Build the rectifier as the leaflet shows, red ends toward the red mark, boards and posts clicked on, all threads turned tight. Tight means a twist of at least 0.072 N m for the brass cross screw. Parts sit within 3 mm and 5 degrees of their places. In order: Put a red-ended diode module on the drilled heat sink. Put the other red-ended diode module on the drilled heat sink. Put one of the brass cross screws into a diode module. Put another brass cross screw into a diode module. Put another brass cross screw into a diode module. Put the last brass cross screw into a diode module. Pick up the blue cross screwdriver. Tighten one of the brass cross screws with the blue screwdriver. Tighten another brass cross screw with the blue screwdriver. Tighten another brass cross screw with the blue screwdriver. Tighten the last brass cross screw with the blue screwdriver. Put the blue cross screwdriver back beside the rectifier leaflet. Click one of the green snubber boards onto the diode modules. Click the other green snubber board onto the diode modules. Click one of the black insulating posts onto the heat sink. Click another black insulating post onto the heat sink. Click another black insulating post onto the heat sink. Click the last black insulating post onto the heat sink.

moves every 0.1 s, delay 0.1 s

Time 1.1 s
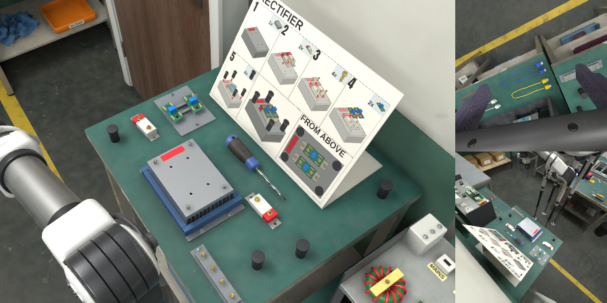C553 R479658291501600500462500593110e416630349

hold
B504502500
B515506500
B530512500
B544517500
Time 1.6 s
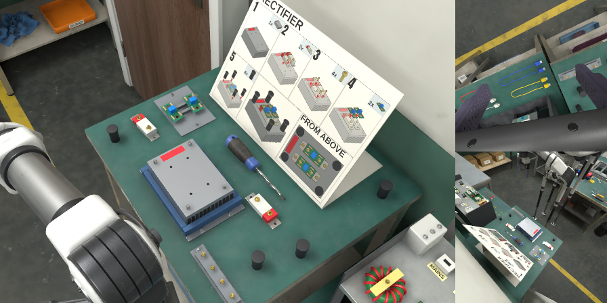C553 R481657293501600500462500593110e418630350

B554521501
B558522501
B556522501
B549519500
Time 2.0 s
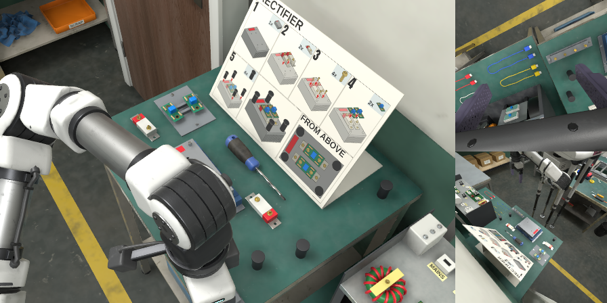C553 R501658312501600500462500592110e438630369

B539515500
B525509500
hold
hold
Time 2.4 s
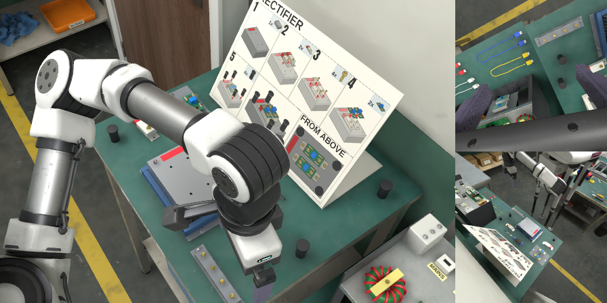C553 R510658320500600500462500592110e446630377

hold
hold
hold
hold
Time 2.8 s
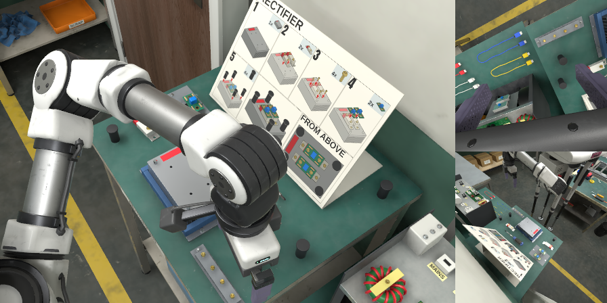C553 R509658320501600500462500592110e446630377

hold
R501496506500495500460
R503493513500488500460
R505492523500480500460
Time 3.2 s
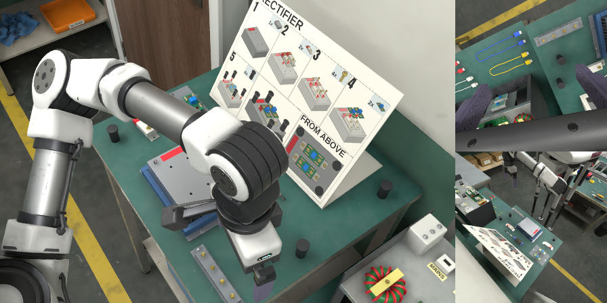C553 R510657321501600500458500591110e446629377

R507494530500473500500
R510498540500465500460e478489496
R512502546500460500463e479491496
R512507551501456500500e487504503
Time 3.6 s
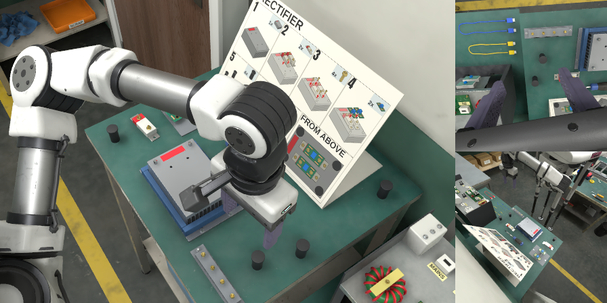C553 R514655337500600500421500561070e437625376

R512513552501454500500e492507504
R513521553500453500500
R513529553500453500500e495513507
R512539550501456500500e498520511
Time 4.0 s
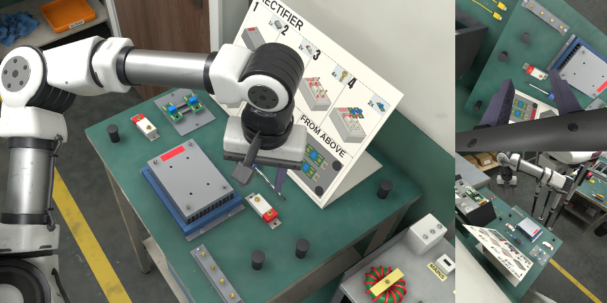C553 R518661355500600500400500508046e434627377

R512549546501459500500
R509556538501466500500
R507560530501472500500
R506563522500480499500
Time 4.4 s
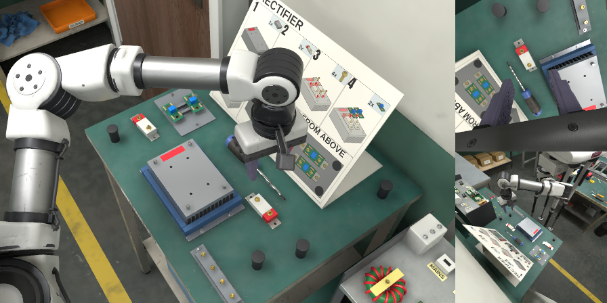C553 R522681373499600500410499456046e434635381

R505563515500486499500
R502556508500493500500
R501547503501497500500
R500534501
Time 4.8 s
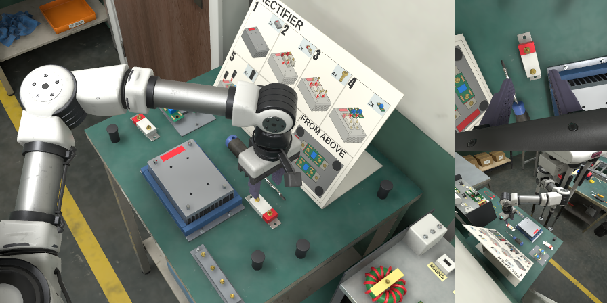C553 R524705379499600499419499441046e434645385

R500523500
R500511500500500499500
hold
hold
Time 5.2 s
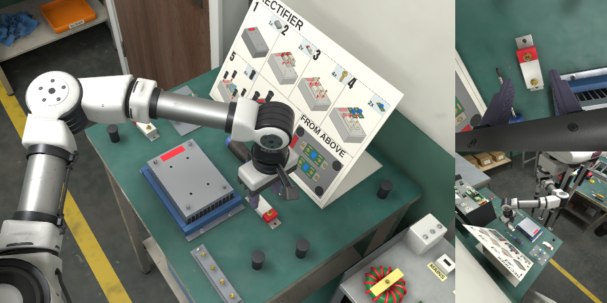C553 R524713379500600500420500440046e434649386

hold
hold
R500506499500499500500
R501512499
R501519499500499501500
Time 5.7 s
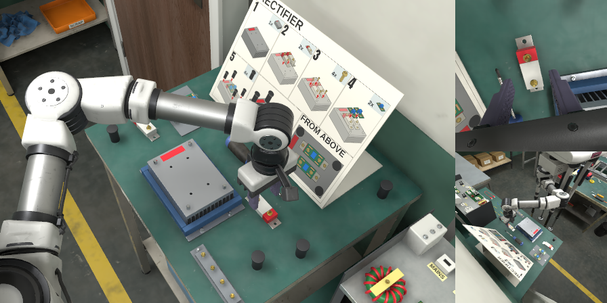C553 R524714379500600500420500440046e434650386

R500520500
R500518500
R500513500
R500507500
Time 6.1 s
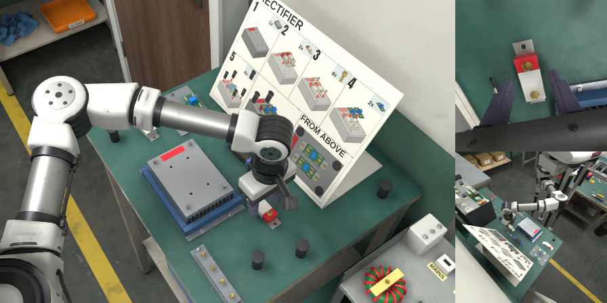C553 R524722379499600500421500439046e435654387

hold
R500500500
R500500500500500500473
hold
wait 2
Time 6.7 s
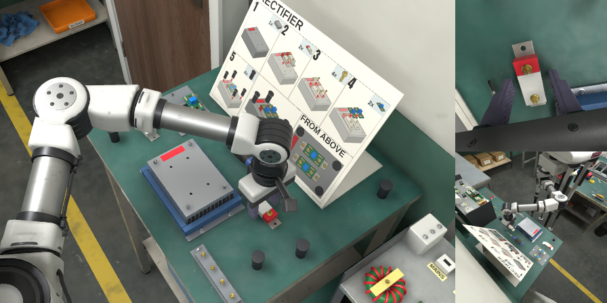C553 R524723379500600500421500439042e435654387

hold
hold
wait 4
R500492500
R500484501500499500500
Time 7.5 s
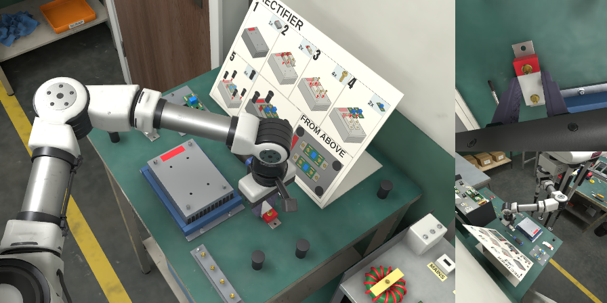C553 R524723379500600500421500439027e435654387

R501476506500495500500
R500474511500489500500
R497472515500479500500
R493474516500469500500
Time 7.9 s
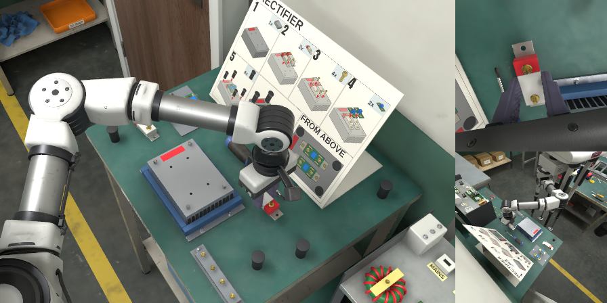C553 R524715381500600500425500434027e435650386

R489477516501461500500
R486482515501456500500
R484486514501454500500e484493497
R483489513500454500500e484498498
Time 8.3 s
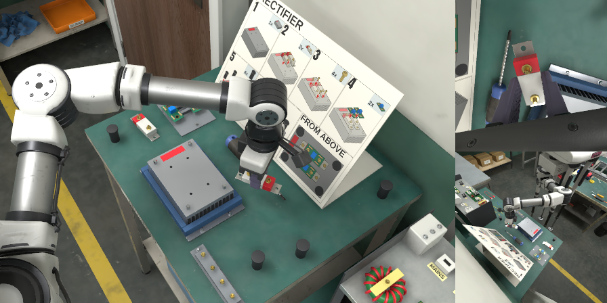C553 R519705388500600500474500403027e429643384

R483492512500454500500e484496497
R483493511500453500500e484503499
R482494509501453501500e482503499
R481496509500453501500
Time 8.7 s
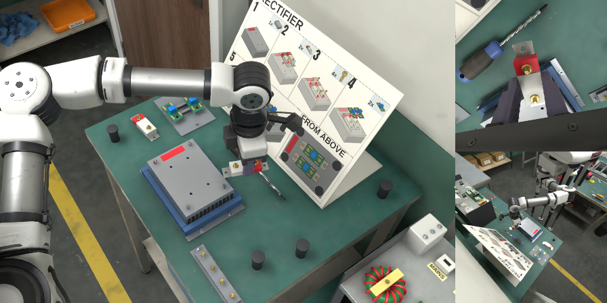C553 R513702392500600500530500405027e424642383

R482497508501453501500e484495496
R481498507501453500500e482503498
R481499506501454500500e482502497
R480500507500453500500e482497495
